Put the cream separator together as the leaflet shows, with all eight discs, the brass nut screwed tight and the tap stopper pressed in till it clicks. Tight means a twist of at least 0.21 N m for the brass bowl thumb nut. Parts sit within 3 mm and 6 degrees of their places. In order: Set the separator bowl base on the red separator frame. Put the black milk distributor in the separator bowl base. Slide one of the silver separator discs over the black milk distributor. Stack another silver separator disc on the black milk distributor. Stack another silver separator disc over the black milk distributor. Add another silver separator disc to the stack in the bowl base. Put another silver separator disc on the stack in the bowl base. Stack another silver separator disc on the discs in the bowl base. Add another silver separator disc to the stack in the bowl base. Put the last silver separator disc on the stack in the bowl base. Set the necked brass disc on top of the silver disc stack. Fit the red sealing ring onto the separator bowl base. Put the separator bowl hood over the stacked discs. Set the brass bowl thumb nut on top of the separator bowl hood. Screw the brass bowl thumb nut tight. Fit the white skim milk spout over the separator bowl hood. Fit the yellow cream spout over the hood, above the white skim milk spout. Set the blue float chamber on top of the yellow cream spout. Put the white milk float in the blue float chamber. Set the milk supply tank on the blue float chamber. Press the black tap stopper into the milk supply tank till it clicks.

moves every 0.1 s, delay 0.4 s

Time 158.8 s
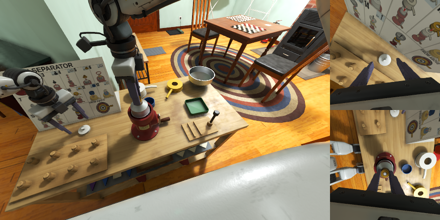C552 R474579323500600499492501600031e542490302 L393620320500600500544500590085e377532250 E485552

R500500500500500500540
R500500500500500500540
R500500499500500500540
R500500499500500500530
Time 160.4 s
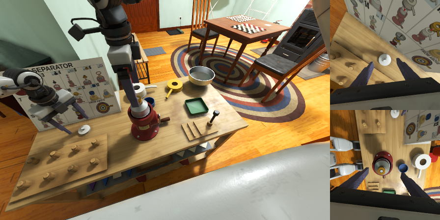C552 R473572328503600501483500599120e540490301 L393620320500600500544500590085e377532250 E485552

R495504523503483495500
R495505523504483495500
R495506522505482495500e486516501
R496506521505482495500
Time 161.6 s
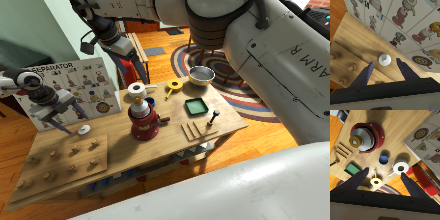C552 R466577358517595525416501555120e520510303 L393620320500600500544500590085e377532250 E485552

R494508518506482499500
R494509517506482499500
R494510517506483500500
R493510516506483500500
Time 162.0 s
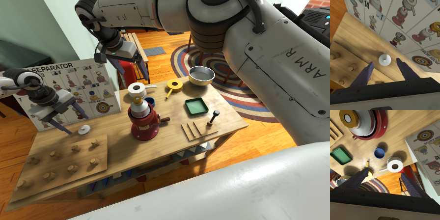C552 R464581366512592537405500531120e521512304 L393621320500600500544500590085e377532250 E485552

R493510517506482500500
R493511516506482501500
R493512516506483501500
R493512516506483502500
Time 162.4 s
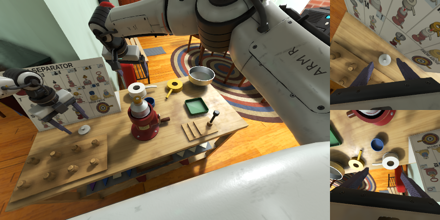C552 R461585375500588548400500500120e526513307 L393621320500600500544500590085e377532250 E485552

R492513516506482502500
R493514516506482502500
R492516515505483503500
R492517515505483504500
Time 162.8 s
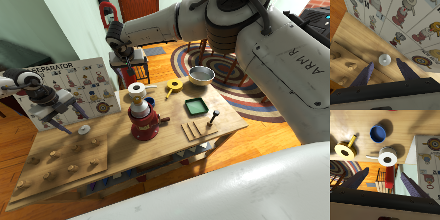C552 R458591382485583554404500473120e532516311 L393621320500600500544500590085e377532250 E485552

R492520514505482504500
R493524513505482504500
R494526511504486503500
R496526508503491502500
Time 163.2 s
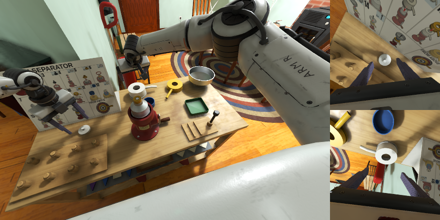C552 R454597388470578554413500451120e536521314 L393621320500600500544500590085e377532250 E485552

R498520504502495502500
R499510502501498501500
hold
hold
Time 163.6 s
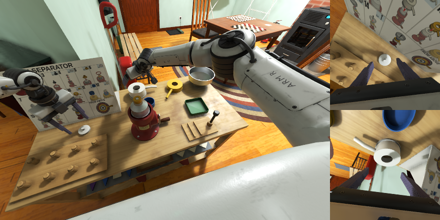C552 R452607393454573550427500432120e540533317 L393620320500600500544500590085e377532250 E485552

hold
R499509498
R499519497
R499526498
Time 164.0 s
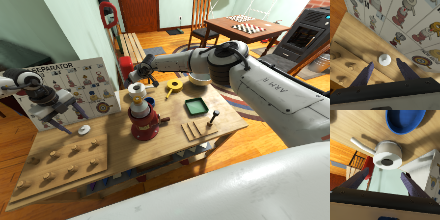C552 R451612394451572549429500430120e540539317 L393621320500600500544500590085e377532250 E485552

R499528500
R500525500
R500518500
R500509501
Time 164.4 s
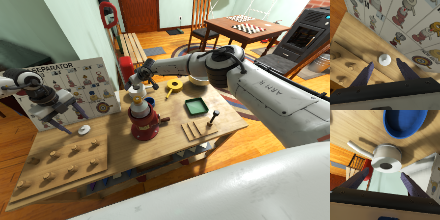C552 R451617393451572549429500430120e539541316 L393621320500600500544500590085e377532250 E485552

hold
hold
hold
R500500500500500500482
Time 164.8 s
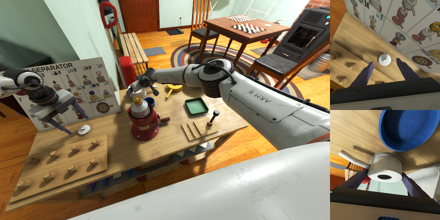C552 R451627393451572549429500430120e536549314 L393621320500600500544500590085e377532250 E485552

hold
hold
hold
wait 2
R501494499500500500490
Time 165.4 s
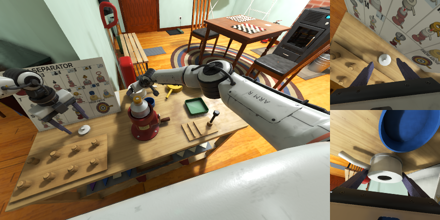C552 R451627393451572549429500430110e536549314 L393621320500600500544500590085e377532250 E485552

R501482499
R501468498
R502457492e514460507
R504452486e518453505
R506451480e520453502
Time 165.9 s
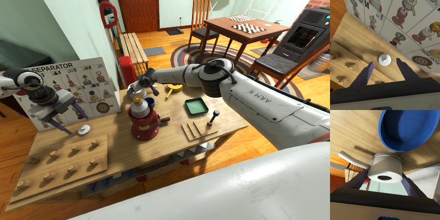C552 R451625393451572550429500430109e537548314 L393621320500600500544500590085e377532250 E485552

R507454475e522455498
R508456471e520456495
R510459467e522460493
R511462464e523464491
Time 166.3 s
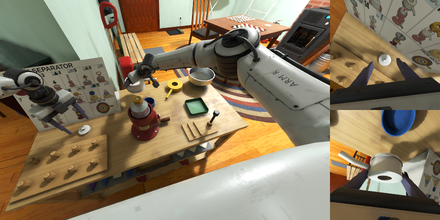C552 R453603387451572550429500430109e545527317 L393620320500600500544500590085e377532250 E485552

R511464462499500500500e521467489
R511466460e521469487
R512469458e520472486
R513471456e519473484
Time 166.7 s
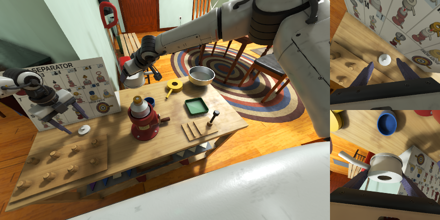C552 R457585373451571550429500430109e555509314 L393620320500600500544500590085e377532250 E485552

R513474454
R513477453499501499500
R514483453
R514489452e512482484
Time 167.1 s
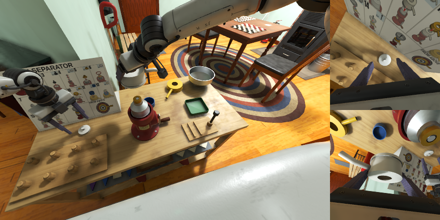C552 R462572358451571550428500430109e562499310 L393620320500600500544500590085e377532250 E485552

R512498459e507487488
R507510472e501496497
R503513485e498501502
R501507494e499501501
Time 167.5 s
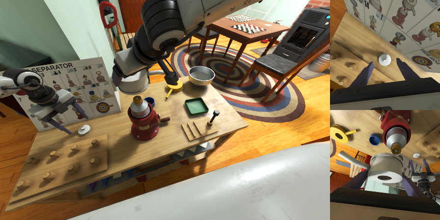C552 R468563337452572550428500431109e570489302 L393620320500600500544500590085e377532250 E485552

hold
hold
hold
R500506500
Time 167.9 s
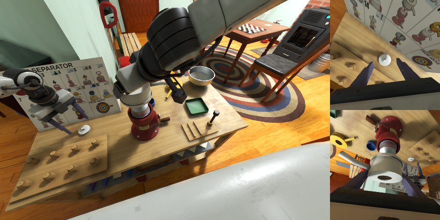C552 R471566326452572550428500431109e571486300 L393620320500600500544500590085e377532250 E485552

R500513500
R500520500
R501524500e492511510
R501527500e491513511
R500527500e491516512
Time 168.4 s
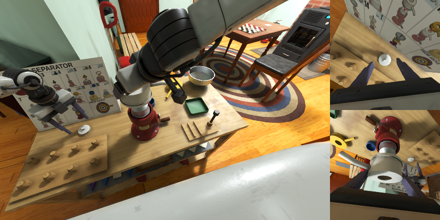C552 R471567326452572550428500431109e571487300 L393620320500600500544500590085e377532250 E485552

R500527500e492517512
R500524499e493517511
R501518499e495513508
R501513500e496509505
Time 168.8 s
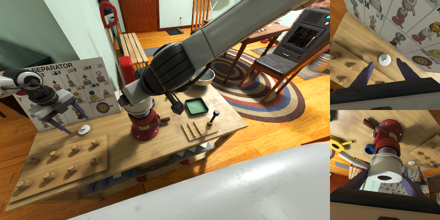C552 R471579326452572550428500431109e567494306 L393620320500600500544500590085e377532250 E485552

R500507500
hold
hold
R500502499500500500519
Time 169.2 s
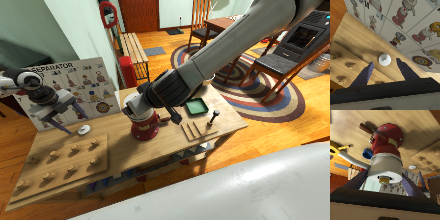C552 R471588326452572550428500431109e565499309 L393620320500600500544500590085e377532250 E485552

hold
hold
hold
hold
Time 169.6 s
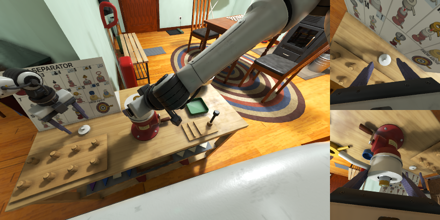C552 R471589327452572551428500431109e564500310 L393620320500600500544500590085e377532250 E485552

hold
R500493500
R500481500
R501469502e511477486
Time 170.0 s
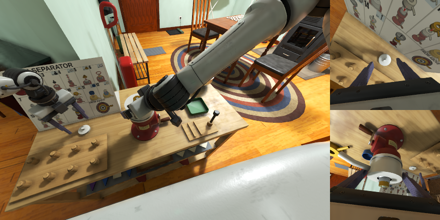C552 R471590326452572550428500431128e564500310 L393620320500600500544500590085e377532250 E485552

R502462504e514472481
R506465512499501500500
R513476525499502499500
R520489537499503498500
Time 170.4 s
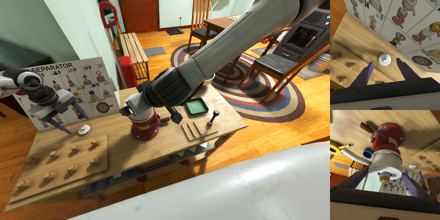C552 R471584326452572550428500431128e565498309 L393620320500600500544500590085e377532250 E485552

R524500543498505498500e518504499
R525507545498506498500e517514505
R525511545498507498500e516522510
R526516545497508498500e511522510
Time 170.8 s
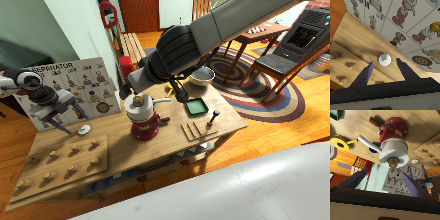C552 R477571337454573551426500433128e576490302 L393620320500600500544500590085e377532250 E485552

R525517544497508498500e509524511
R524519543497508498500e506523511
R524521542497508498500
R524522541497508498500
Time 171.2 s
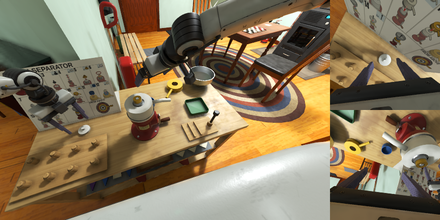C552 R487575354461576552420500439128e581495304 L393620320500600500544500590085e377532250 E485552

R524523541498508498500
R523524541498507498500e495525511
R522526540497507498500e494528511
R523528538497508498500
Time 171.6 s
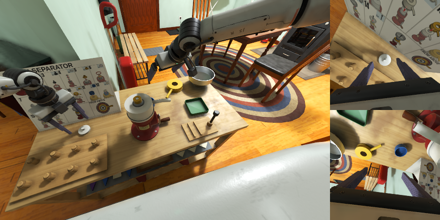C552 R499585375470581551413499451128e583507310 L393620320500600500544500590085e377532250 E485552

R521529537498507499500
R519531535499506499500
R518534532499505499500
R513533525499503499500
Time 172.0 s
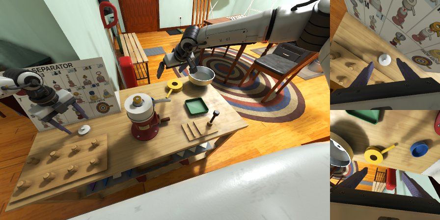C552 R508596391478584550409500459128e581516313 L393620320500600500544500590085e377532250 E485552

R508529515500502500500
R503519507
R501507503
R499501501
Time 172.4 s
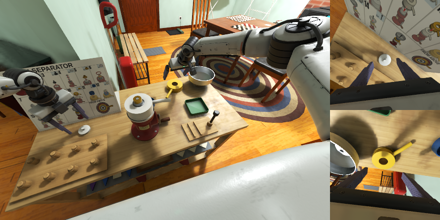C552 R517610406483586548405500467128e574527317 L393621320500600500544500590085e377532250 E485552

hold
hold
R499513500
R498526499
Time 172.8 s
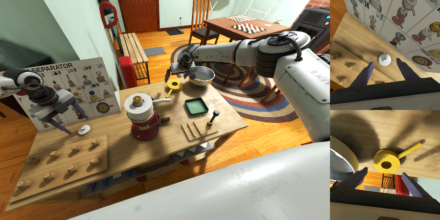C552 R518617409483586549405500468128e571534318 L393621320500600500544500590085e377532250 E485552

R498530499
R499524500
R500514500
hold
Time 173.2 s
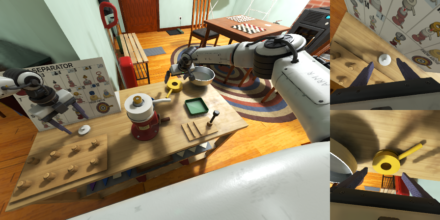C552 R518623408484586549405500468128e569538319 L393621320500600500544500590085e377532250 E485552

hold
hold
R500500500500500500474
hold
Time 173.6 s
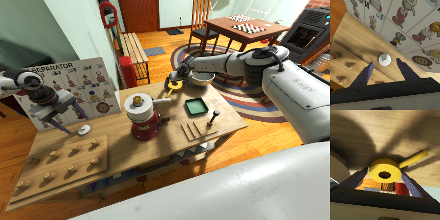C552 R517630408484586549405500468128e568542319 L393621320500600500544500590085e377532250 E485552

hold
hold
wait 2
R500498500
R499488500500500500490
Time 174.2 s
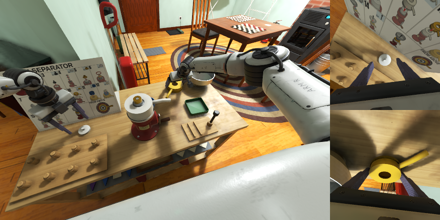C552 R518630408484586549405500468109e568542319 L393621320500600500544500590085e377532250 E485552

R499475499500499500500
R496464493500493500500
R492459486500487500500e520473497
R490462482499483500500
R489468480499481500500
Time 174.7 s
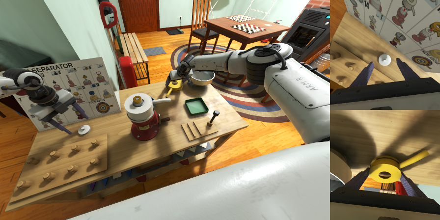C552 R517626408483586549405500468109e568541318 L393621320500600500544500590085e377532250 E485552

R488473479499481500500
R488476479500481500500
R488478479500481500500
R489480479499481500500
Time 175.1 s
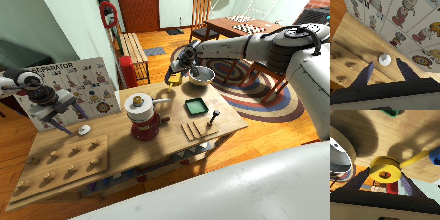C552 R514610402474586545414500449109e576530317 L393621320500600500544500590085e377532250 E485552

R489482480499481500500
R489483480500481500500
R489484480500481501500
R489484480500481500500
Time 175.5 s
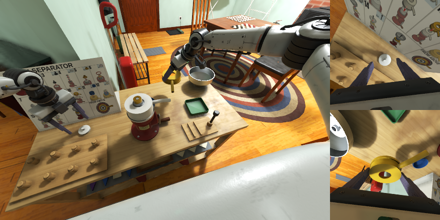C552 R509599393462586535432501426109e583527315 L393621320500600500544500590085e377532250 E485552

R489485480499481500500
R489486480499481500500
R490487480500481500500
R489487480500481500500
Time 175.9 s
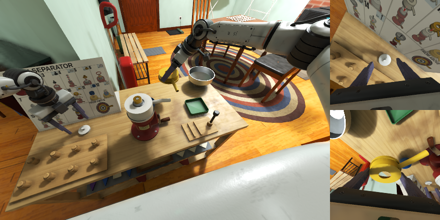C552 R503591383453586521460501408109e586527314 L393621320500600500544500590085e377532250 E485552

R489487479500481500500
R490488479500481500500
R490488479500482500500
R489488479499482500500
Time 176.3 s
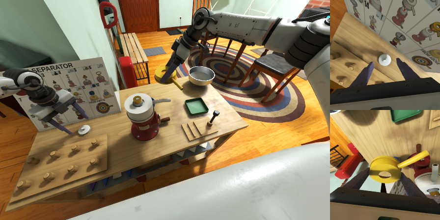C552 R499585375449586508485500401109e585527314 L393621320500600500544500590085e377532250 E485552

R489488479499481500500
R489488478500481500500
R489489477500481500500
R489489477500481500500e483493502
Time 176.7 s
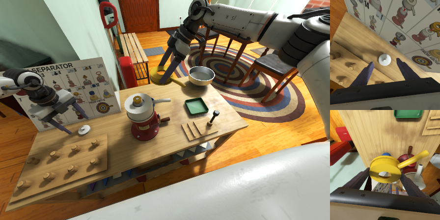C552 R494580365449586493514500401109e581526315 L393621320500600500544500590085e377532250 E485552

R488489476500481500500
R488489476500482499500
R488489475500482499500
R487489473500481500500
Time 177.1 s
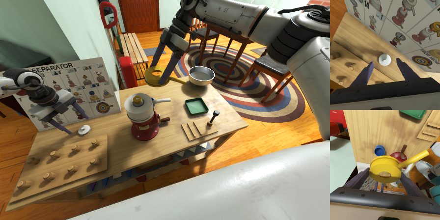C552 R489574354454586476546500411109e573524317 L393621320500600500544500590085e377532250 E485552

R486490471500481500500
R485491469499481500500
R483493465499481500500
R482497464500483500500
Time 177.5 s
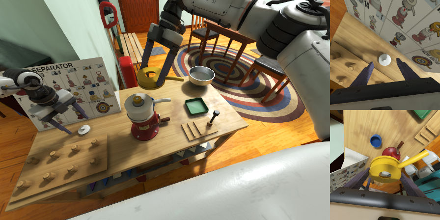C552 R484570344462586466567500426109e566522318 L393620320500600500544500590085e377532250 E485552

R485504470500489500500
R490511480500495500500
R495509490
hold
